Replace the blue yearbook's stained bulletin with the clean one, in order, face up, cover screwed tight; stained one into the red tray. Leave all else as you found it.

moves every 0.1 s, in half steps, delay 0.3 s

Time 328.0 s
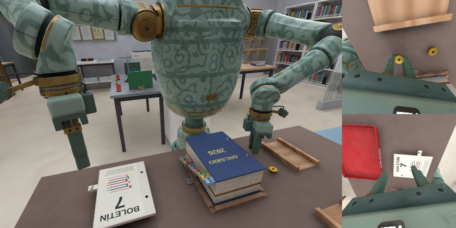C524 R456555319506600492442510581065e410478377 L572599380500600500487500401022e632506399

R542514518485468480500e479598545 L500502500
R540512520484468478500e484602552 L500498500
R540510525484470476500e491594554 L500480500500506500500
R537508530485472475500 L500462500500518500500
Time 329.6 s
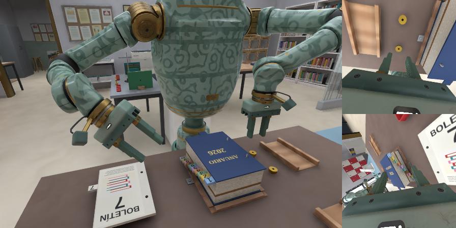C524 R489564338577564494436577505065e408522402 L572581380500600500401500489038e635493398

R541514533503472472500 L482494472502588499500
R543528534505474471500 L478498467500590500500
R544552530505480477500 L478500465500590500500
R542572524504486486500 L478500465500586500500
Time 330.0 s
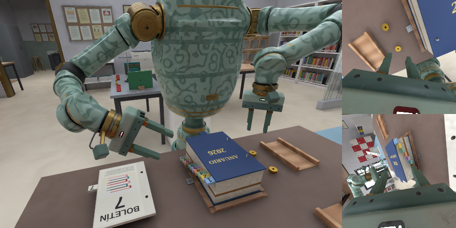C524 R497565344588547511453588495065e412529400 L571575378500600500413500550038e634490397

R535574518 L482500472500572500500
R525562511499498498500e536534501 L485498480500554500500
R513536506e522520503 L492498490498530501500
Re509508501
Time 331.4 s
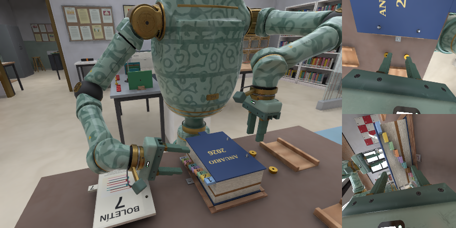C524 R509584351591531527471595492065e426544397 L564575368500600500485500599038e628495394

R542500507501500496500
R528490508503500491500
R512480504505500484489
R501474502506500481500
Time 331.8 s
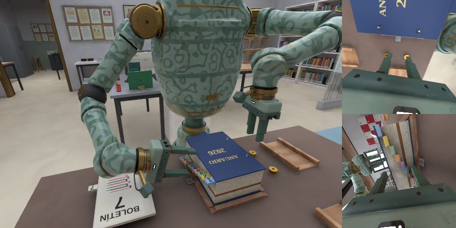C524 R515585351592527528474596493065e430547396 L564575368500600500485500599038e628495394

R500472500504500482500
R510480505502500487500
R522488508502500493500
R530494509
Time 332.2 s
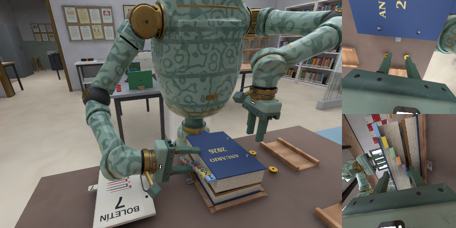C524 R518582352594518528483598495055e433549396 L564575368500600500485500599038e627495394

R530496509
R531498511
R531498511
R531496511501500497500
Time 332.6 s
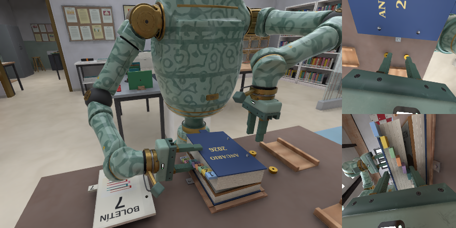C524 R521581352595513529488599496055e434550397 L564575368500600500485500599038e627495394

R528496509
R519500506
R509502503501502497500
R505502503
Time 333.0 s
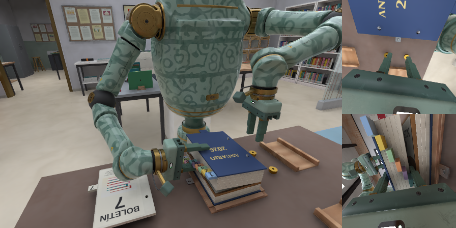C524 R526581354595512529488599497055e437552397 L564575368500600500485500599038e628495394

R505502503499500498500
hold
hold
R505502503500500500485
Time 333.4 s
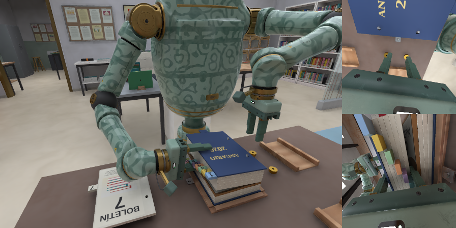C524 R527582354595511528490599497054e438553397 L564575368500600500485500599038e627495394

hold
hold
hold
hold
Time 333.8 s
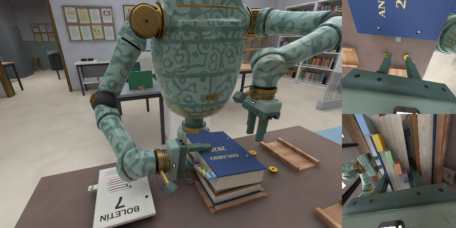C524 R527582354595511529490599497052e438553397 L564575368500600500485500599038e628495394

hold
hold
hold
hold
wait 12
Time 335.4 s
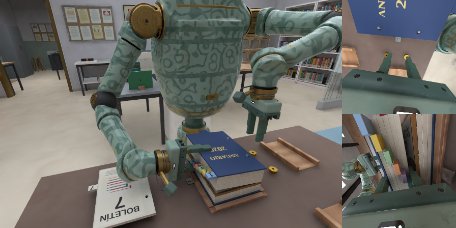C524 R527582354595510529491600496049e439553397 L564575368500600500485500599038e628495394

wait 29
R505498503503500501500
R503496501502500499500
R503494501504500499500
R501490502503500497500
R501482502
R500476500
R500474500
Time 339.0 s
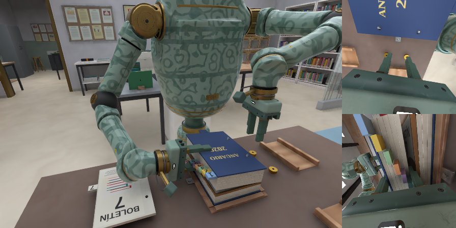C524 R527582354595510529491600496049e439553397 L564575368500600500485500599038e628495394

R501476502
hold
hold
hold
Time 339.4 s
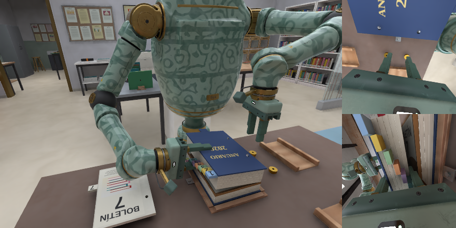C524 R527581354595513529488599497049e437552397 L564575368500600500485500599038e628495394

hold
hold
hold
hold
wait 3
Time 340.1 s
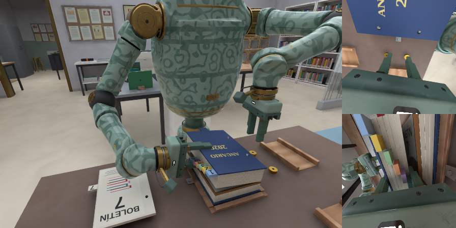C524 R527580354595513529487599497049e437552397 L564575368500600500485500599038e628495394

hold
hold
hold
hold
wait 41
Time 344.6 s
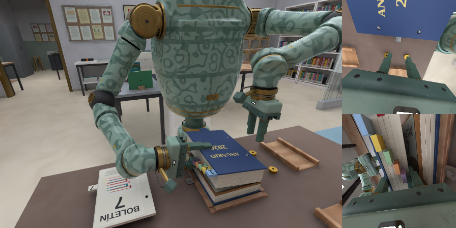C524 R527580354595513529488599497049e437552397 L564575368500600500485500599038e628495394

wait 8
R501488502
R501488502500500487500
R501490502
R501492504500500487500
R501494504
R501494504501500489500
R501496504503500491500
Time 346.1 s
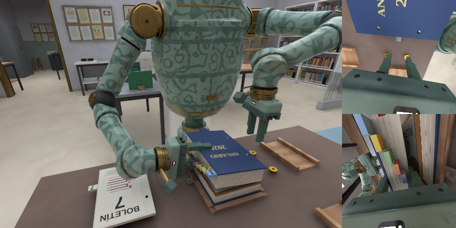C524 R527580354595512529489599496049e437552397 L564575368500600500485500599038e628495394

R501498504
hold
hold
hold
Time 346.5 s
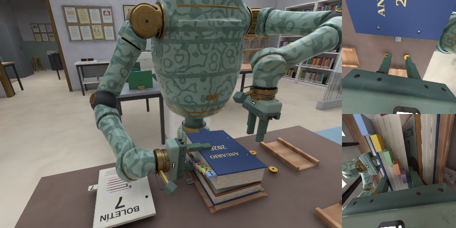C524 R527581354595509529492600496049e438553397 L564575368500600500485500599038e627495394

hold
hold
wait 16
R501490502
hold
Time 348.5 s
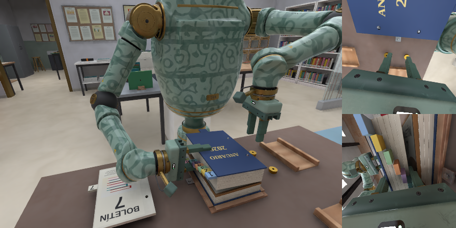C524 R527581354595509529492600497049e438553397 L564575368500600500485500599038e628495394

R501486502
R501482502
R501478502e504504507
R501478502
R501480502
R501480502
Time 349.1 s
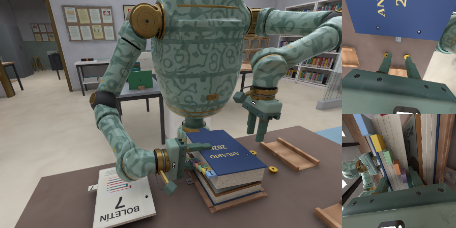C524 R527580354595509529492600497049e438553397 L564575368500600500485500599038e628495394

R501480502
R501478502
R499480503
R499480503
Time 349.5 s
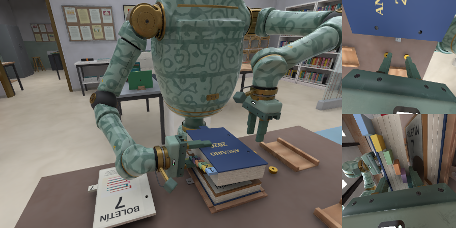C524 R527578354595509529492600497049e438553398 L564575368500600500485500599038e627495394

R501480502
R501478502
R501480502
R501480502
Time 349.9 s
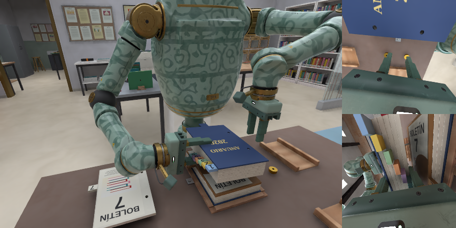C524 R527575354595509529492600497049e437552398 L564575368500600500485500599038e627495394

R501480502
R501480502
R499480503
R499480503
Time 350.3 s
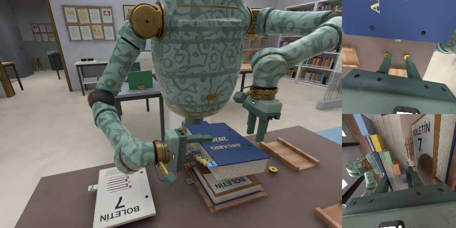C524 R527573354595509529492600497049e436552398 L564575368500600500485500599038e627495394

R501480502
R501478502
R501478502
R501480502
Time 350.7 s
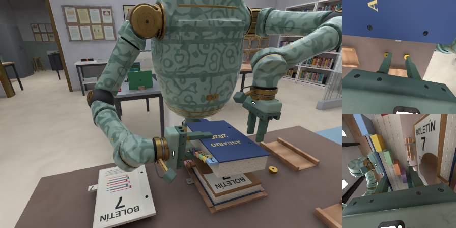C524 R527571354595509529492600497049e435551398 L564575368500600500485500599038e627495394

R501480502
R501478502
hold
hold
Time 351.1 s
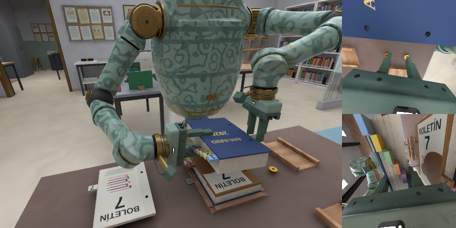C524 R527568354595509529492600497049e435551398 L564575368500600500485500599038e627495394

hold
R501490502
hold
hold
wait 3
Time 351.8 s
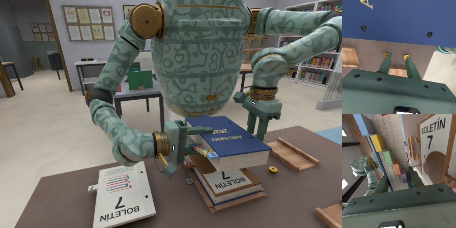C524 R527567354595509529492600497049e434550398 L564575368500600500485500599038e627495394

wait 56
R485480501502506493500
R466470501501514491500
R439474499501524491500
R418486500501530491500e462486582
R407492499501534491500e468484593
R407492499499536492500e477482594
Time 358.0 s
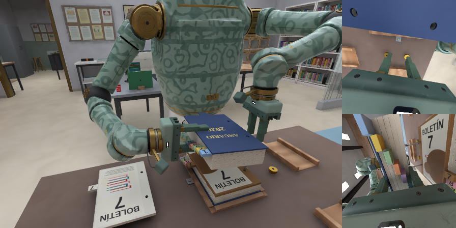C524 R523564353597508522493600497049e431549401 L564575368500600500485500599038e628495394

R409492499499536492500e486482589
R409492499499536492500e494484584
R409492499499536492500e504488581
R407492499497536492500
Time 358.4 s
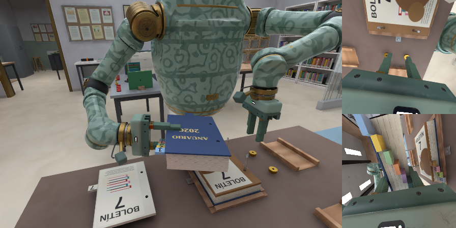C524 R503564352600506495494600499049e423545419 L564575368500600500485500599038e628495394

R405494500497536492500
R404494503497536491500
R401498508497538491500
R401500512496536493500
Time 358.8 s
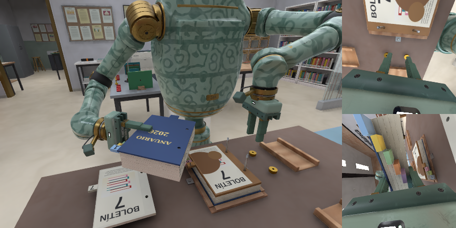C524 R483564352595505469495600500049e423541437 L564575368500600500485500599038e628495394

R396504516496536493500
R394504518496536493500
R391506522496538493500
R393506525494538494500
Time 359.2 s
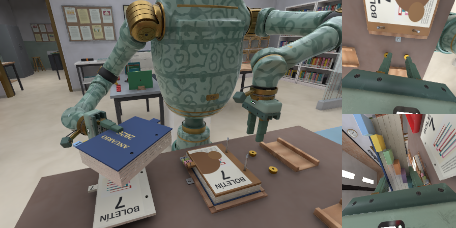C524 R462565353583503444496600501049e426538450 L564575368500600500485500599038e628495394

R391508526492536494500
R390508524492536496500
R389508522494538496500
R392510524494538496500
